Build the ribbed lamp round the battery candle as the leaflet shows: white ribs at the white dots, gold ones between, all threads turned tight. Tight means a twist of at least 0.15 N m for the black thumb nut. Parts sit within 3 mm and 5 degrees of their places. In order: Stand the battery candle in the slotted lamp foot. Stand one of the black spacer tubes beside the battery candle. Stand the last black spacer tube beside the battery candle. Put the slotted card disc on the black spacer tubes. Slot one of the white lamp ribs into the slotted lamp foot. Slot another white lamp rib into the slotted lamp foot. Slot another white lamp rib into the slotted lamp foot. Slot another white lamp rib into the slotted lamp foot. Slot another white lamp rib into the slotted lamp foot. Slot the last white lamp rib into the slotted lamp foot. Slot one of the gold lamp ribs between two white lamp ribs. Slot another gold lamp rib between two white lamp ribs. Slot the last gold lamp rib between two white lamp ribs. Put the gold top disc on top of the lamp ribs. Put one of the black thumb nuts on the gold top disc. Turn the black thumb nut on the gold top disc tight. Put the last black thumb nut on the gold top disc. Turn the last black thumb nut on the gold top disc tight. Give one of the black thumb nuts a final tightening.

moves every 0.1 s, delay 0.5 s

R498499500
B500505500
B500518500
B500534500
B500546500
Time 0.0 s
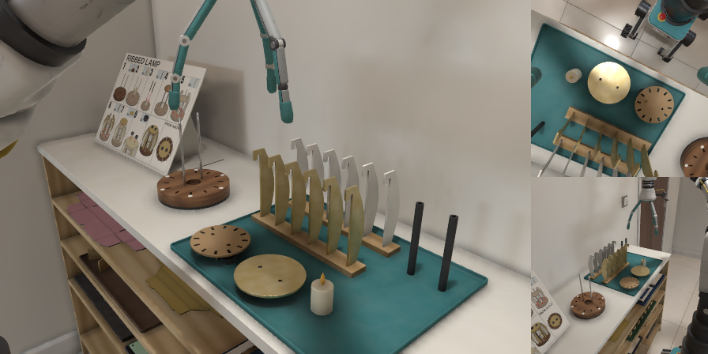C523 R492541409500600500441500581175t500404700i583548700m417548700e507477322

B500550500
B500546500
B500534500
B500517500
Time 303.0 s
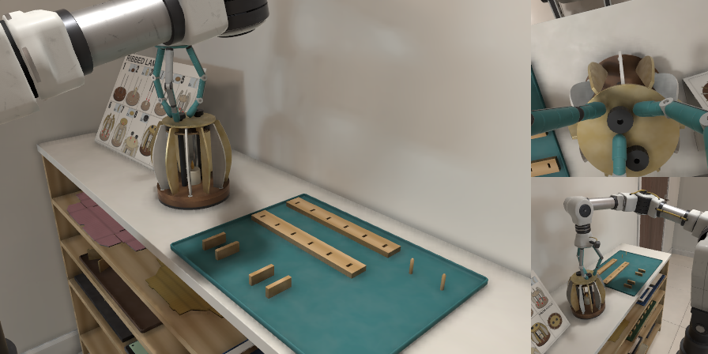C523 R451570499500600500506500600031t500478699i519511699m481511699e486506417

R498499500500561500500t500511497i485493495m513490495
R498499500500568500500t500510497
R498499500500572500500t500510497i486493495m513489495
R499499500500573500500t500511496i484492494m515488494
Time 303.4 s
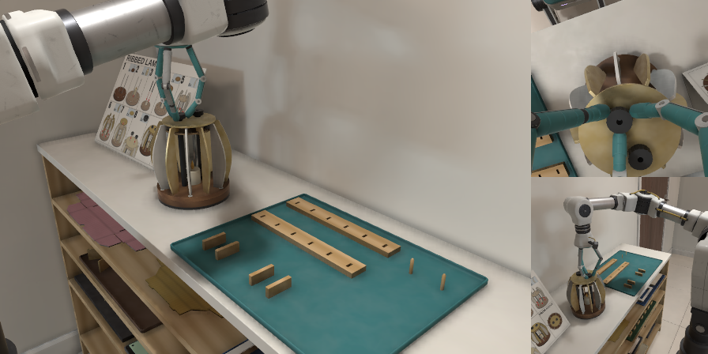C523 R451570499500600500523500597024t500482700i517509699m484510699e486505417

R498499500500573500500
R498499500500573500500m514488494
R498499500500573500500
R498499500500573499500e497489498
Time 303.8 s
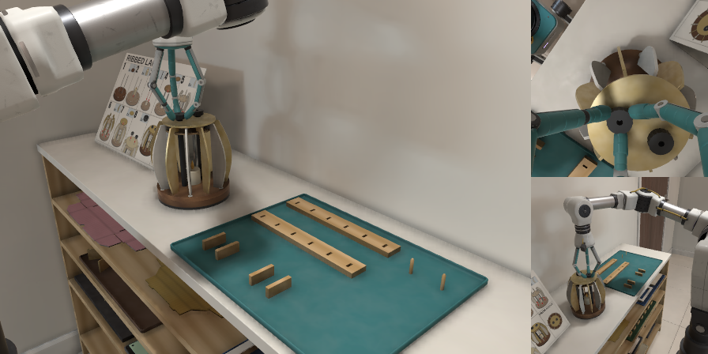C523 R451570499500600500581500559021t500484699i515509699m486510699e485502417

R498499500500573499500
R498499500500574499500
R498499500501574500500
R498499500501573500500e496487498
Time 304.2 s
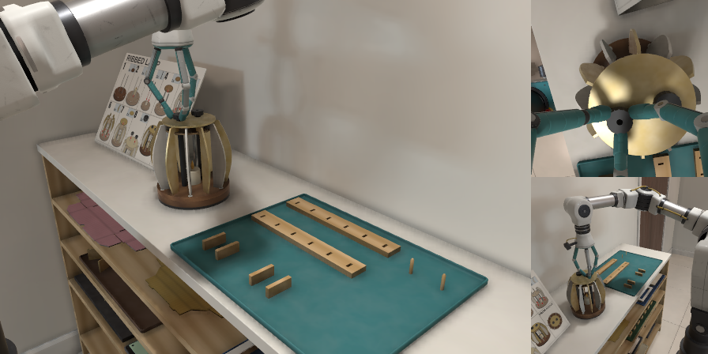C523 R451570499500600499597500477020t500484698i515509699m486510699e484500417

R498499500501573500500
R498498500500573500500m513487494
R498499500500573500500
R498499500500573500500
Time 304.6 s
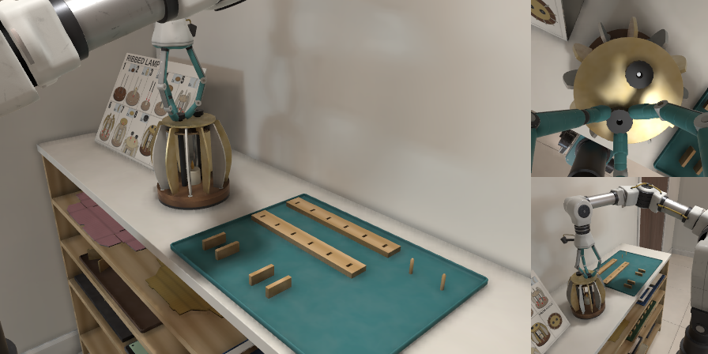C523 R451570499500600499546499411020t500484698i515509699m486509699e483496416

R498499500500573500500e492484499
R498499501500574500500
R498499501500574500500
R498499501500573499500
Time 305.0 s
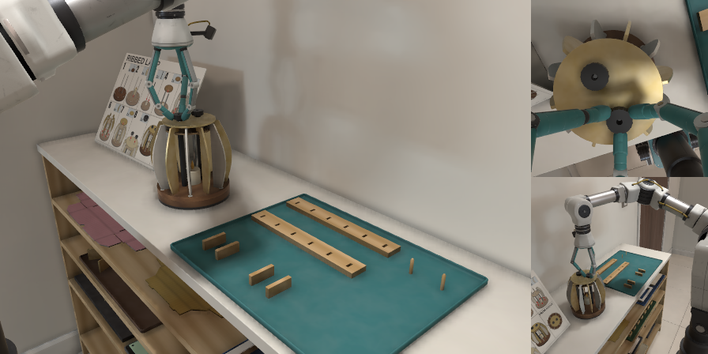C523 R451570499500600500462500407020t500483698i514508699m486509699e481491415

R498499501500573499500
R498499500500573500500
R498499500501572500500
R499499500501563500500i486493495
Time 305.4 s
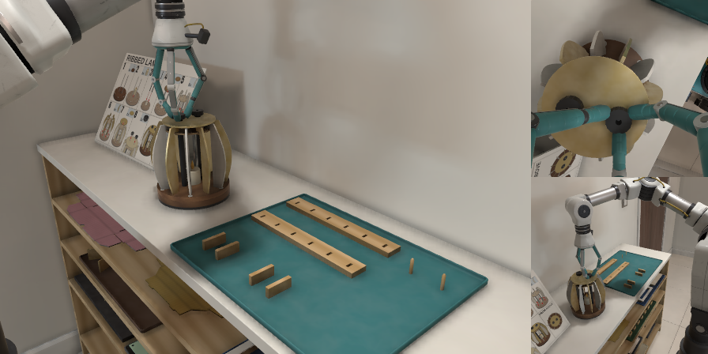C523 R451571499500600500405500469020t500483699i514508699m485508699e478485415

R499499500500551500500
R499499500500532500500
hold
hold
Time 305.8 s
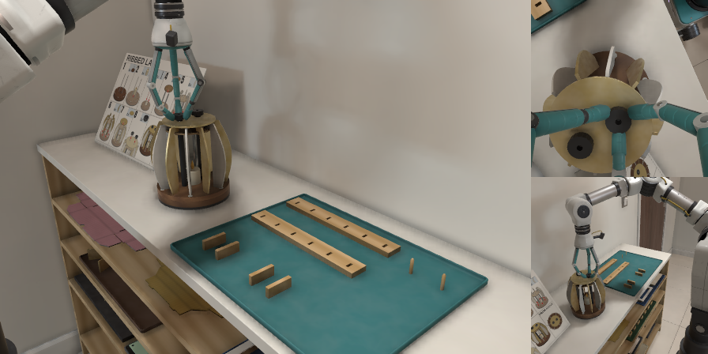C523 R451571499500600499414500552020t500483699i514508698m485508699e475479415

hold
hold
hold
hold
